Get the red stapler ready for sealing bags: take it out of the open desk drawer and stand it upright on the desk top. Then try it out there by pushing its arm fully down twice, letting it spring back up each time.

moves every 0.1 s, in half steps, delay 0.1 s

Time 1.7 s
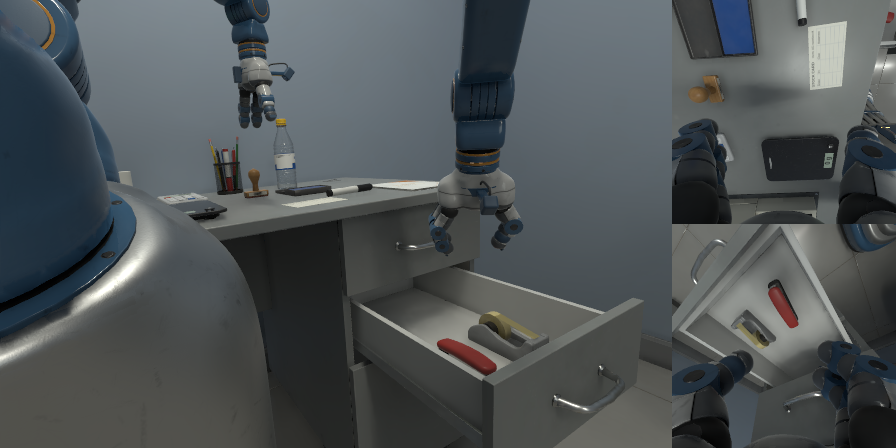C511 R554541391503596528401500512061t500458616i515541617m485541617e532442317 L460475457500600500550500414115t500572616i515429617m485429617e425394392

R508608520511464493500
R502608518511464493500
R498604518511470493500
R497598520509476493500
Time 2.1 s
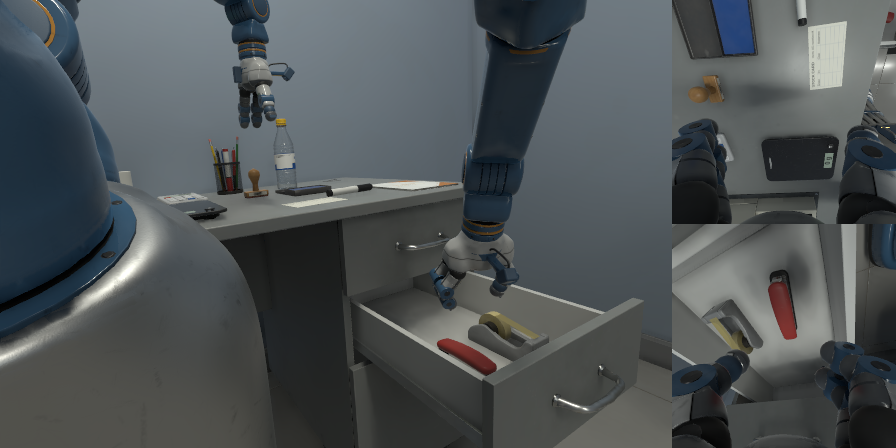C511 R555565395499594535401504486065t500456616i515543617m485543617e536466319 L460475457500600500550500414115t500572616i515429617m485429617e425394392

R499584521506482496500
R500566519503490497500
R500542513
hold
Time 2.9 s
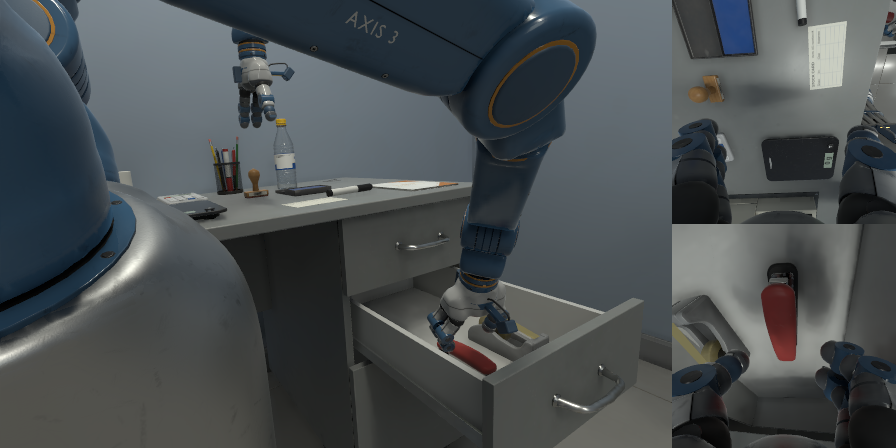C511 R554580399498593538403507478065t500456616i515543617m485543617e532483321 L460475457500600500550500414115t500572616i515429617m485429617e425394392

R503522510501496498500t500509500i500491500m500491500
R502542518501492496500t500512500i500488500m500488500
R502548520502494494500t500512500i500488500m500488500
R500544517501496496500t500513500i500488500m500488500
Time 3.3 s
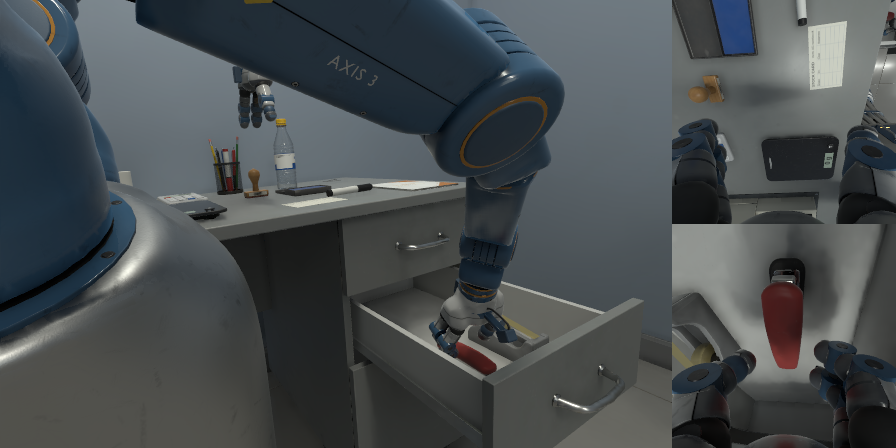C511 R555589403499592539404510474043t500467616i515532618m485532618e527493325 L460475457500600500550500414115t500572616i515429617m485429617e425394392

R499532515t500513500i500488500m500488500
R499520508t500506500i500495500m500495500
R501508503t500506497i500495498m500495498
Rt500513492i499488494m500488494
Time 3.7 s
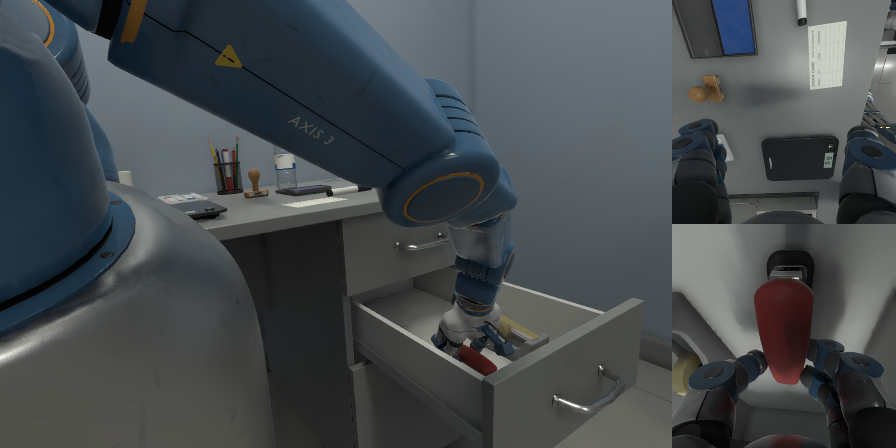C511 R555593404499592539404510473031t500474616i515527618m485527617e520501328 L460475456500600500550500414115t500572616i515429617m485429617e425394392

Rt500520487i500482490m500482491 L500500500
Ri500483491
Rt500520488i500483492
hold
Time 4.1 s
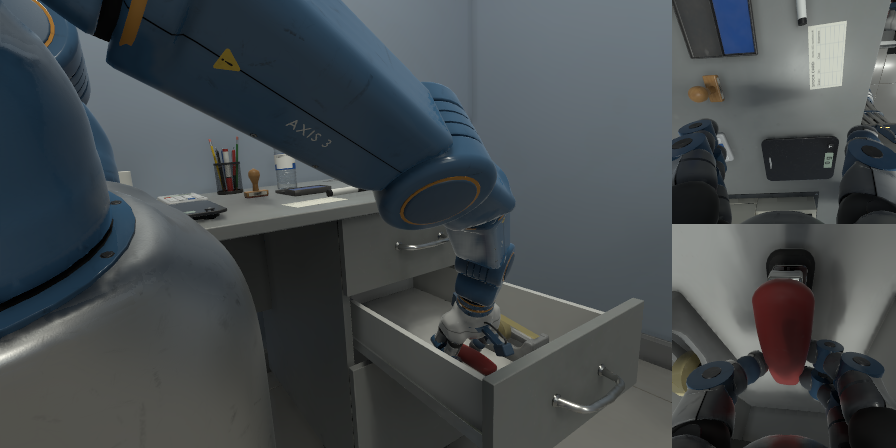C511 R555593404498592539404510473029t500475615i516526617m484526617e520501328 L460475456500600500550500414115t500572616i515429617m485429617e425394392

Ri499483492
R500498500
R501488498
R502476494
R503456491
R500444487t500518490i498481490m501484492
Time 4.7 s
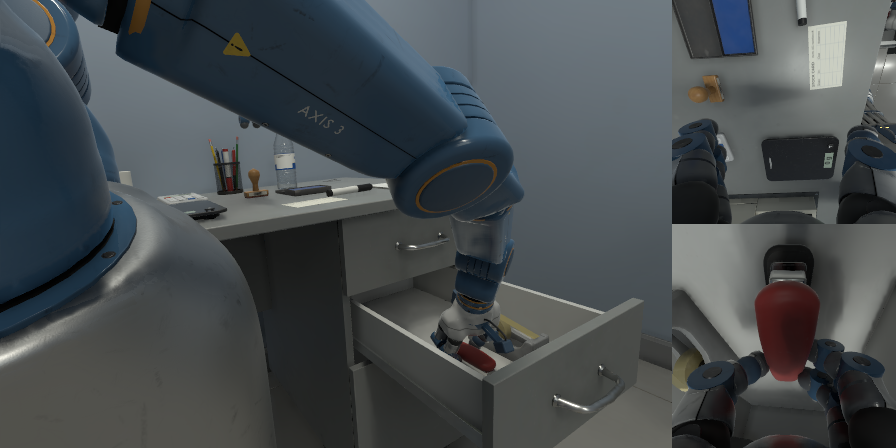C511 R555589403499592539404510473027t500476614i516527618m484525617e526494325 L460475456500600500550500414115t500572616i515429617m485429617e425394392

R500442487
R500450489
R499470496
hold
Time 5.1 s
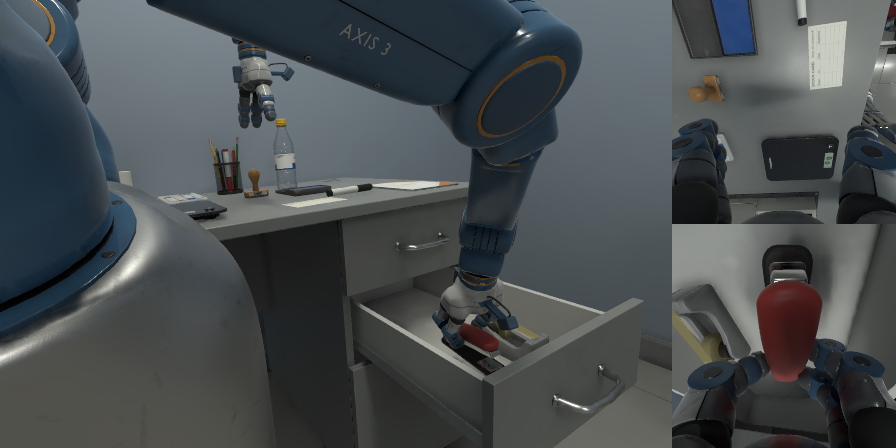C511 R555578401499592539404511474027t500476614i516527618m484525617e532482322 L460475456500600500550500414115t500572616i515429617m485429617e425394392

R498498499
hold
Rt500517491i497480490m502483492
R498492499
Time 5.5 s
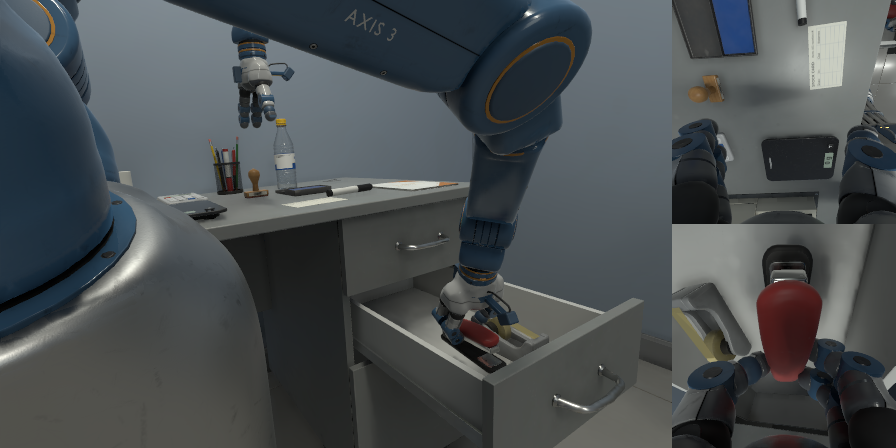C511 R555578401499592539404510473027t500476614i516527618m484525617e532482322 L460475456500600500550500414115t500572616i515429617m485429617e425394392

R487468500500498500500
R476440502
R466418505499496502500
R461406503499496504500
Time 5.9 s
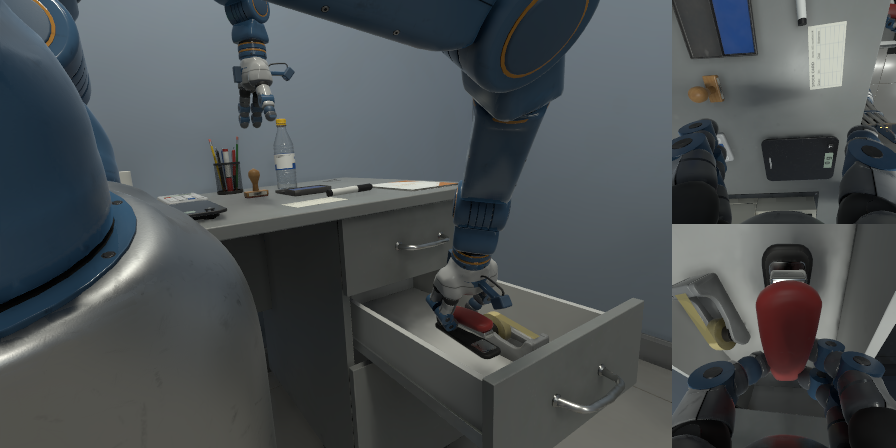C511 R550567402498592539405510472027t500476614i516527618m484525617e534469322 L460475456500600500550500414115t500572616i515429617m485429617e425394392

R458400504499496504500
R458398504499496502500i496480489m502483491
R458398504499496502500
R460398505499496504500
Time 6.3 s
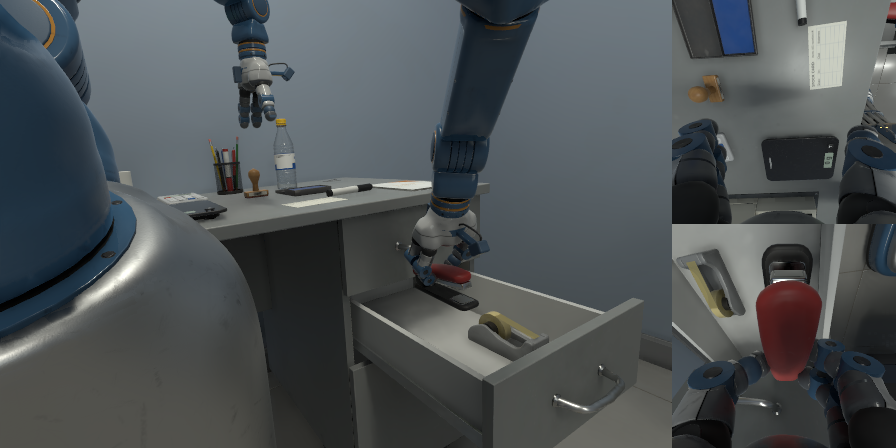C511 R541545402496592538405508469027t500476614i516527618m484525617e533449320 L460475457500600500550500414115t500572616i515429617m485429617e425394392

R458398504499494504500
R458398504
R456400506499496502500
R453402507499496504500
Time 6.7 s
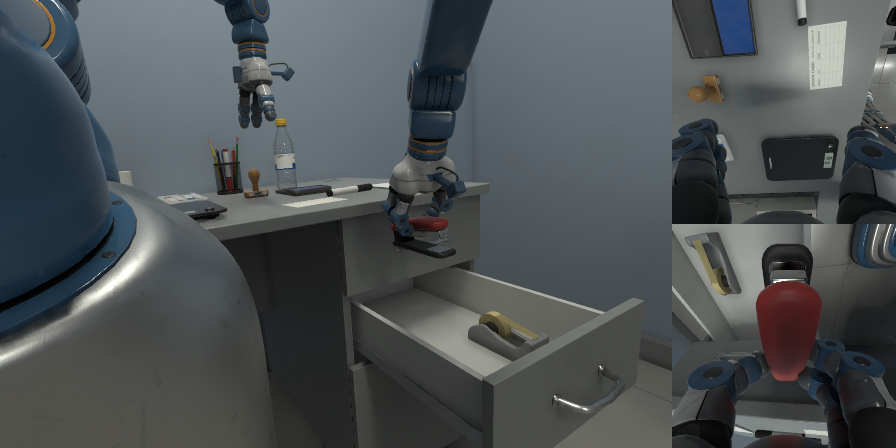C511 R532523404493592538406506466027t500476614i516527618m484525617e529434316 L460475456500600500550500414115t500572616i515429617m485429617e425394392

R446408509499494504500
R438414514499494504500
R426424518499494504500
R417434519t500516491i495479488m503483491
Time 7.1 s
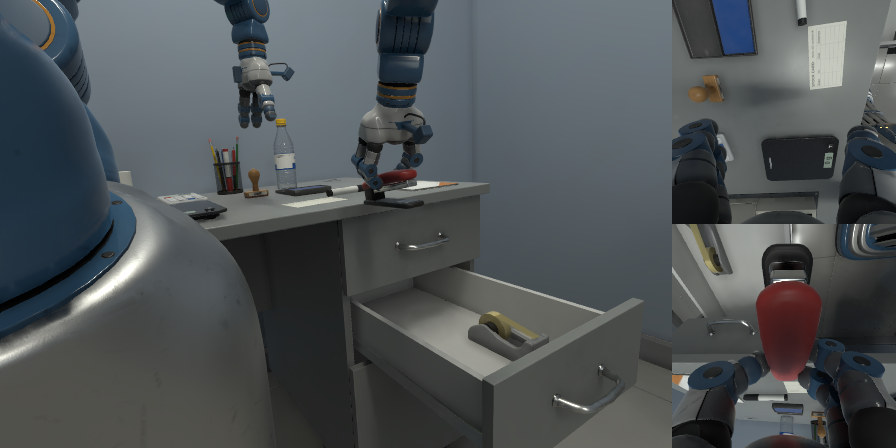C511 R516503407488592536408503462027t500476614i516527618m484525617e523424315 L460475456500600500550500414115t500572616i515429617m485429617e425394392

R411450524499496502500
R403462527499494502500
R398476530499494504500
R398486530499496504500
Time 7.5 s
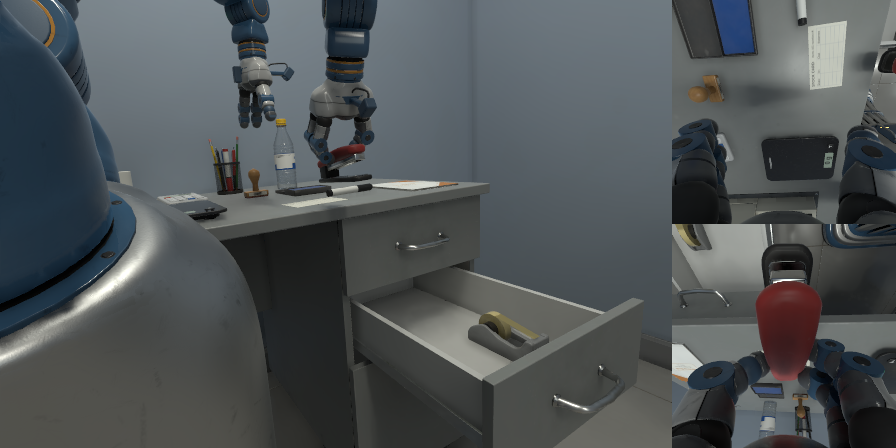C511 R497496413486593535409502459027t500476614i516527618m485525617e514418321 L460475456500600500550500414115t500572616i515429617m485429617e425394392

R400494531499496502500
R400496531501496503500
R398498532501496503500
R400502532499496502500
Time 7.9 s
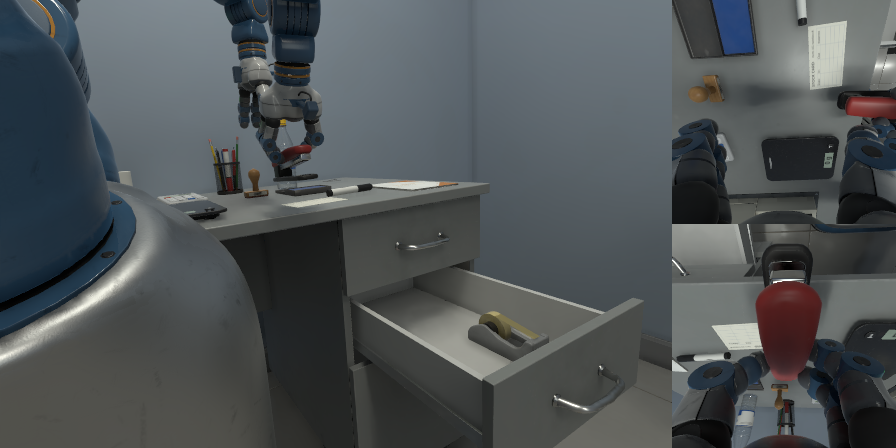C511 R475495420483592535410500456027t500476614i516527618m485525617e504418331 L460475456500600500550500414115t500572616i515429617m485429617e425394392

R412516533499496502500
R427530532
R455542526
R478544520
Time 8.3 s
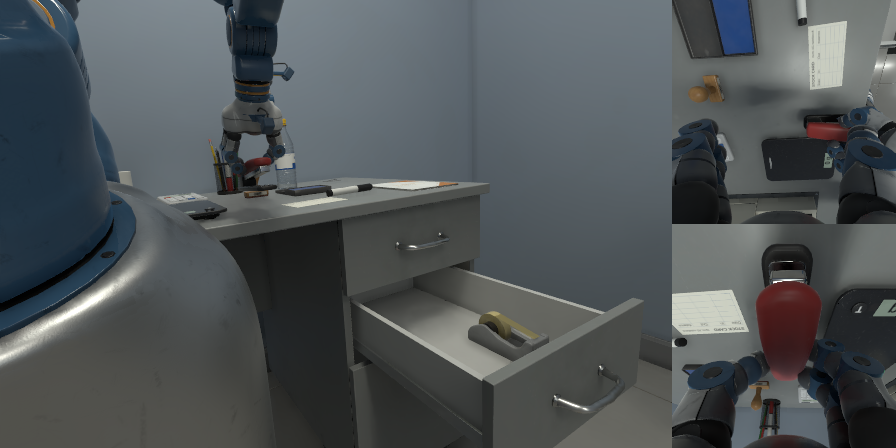C511 R459502427482592534411499454027t500476614i516527618m485525617e494424341 L460475457500600500550500414115t500572616i515429617m485429617e425394392

R493538513501500503500
R498530506
R499522502t500516492i494479488m504483491
R498516499
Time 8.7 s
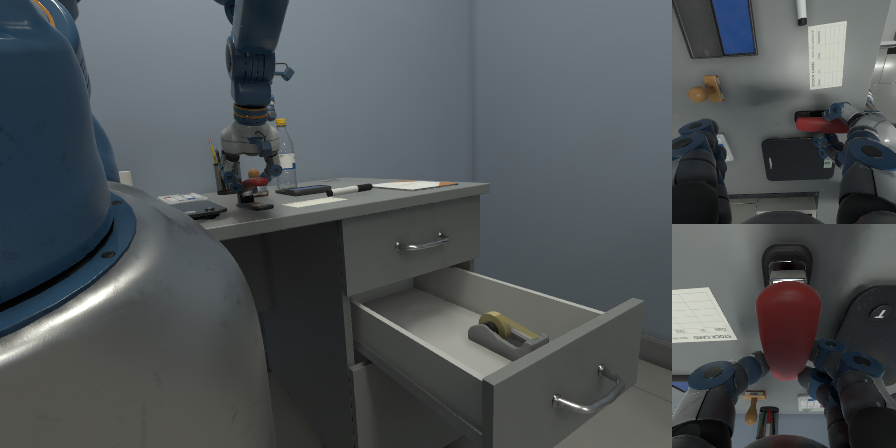C511 R458509429481592534411498455027t500476614i516527618m485525617e493428344 L460475456500600500550500414115t500572616i515429617m485429617e425394392

hold
hold
R500504500t500515492i496479488m503484491
Rt500508497i498490496m502492497
Rt500499500i500499500m500499500
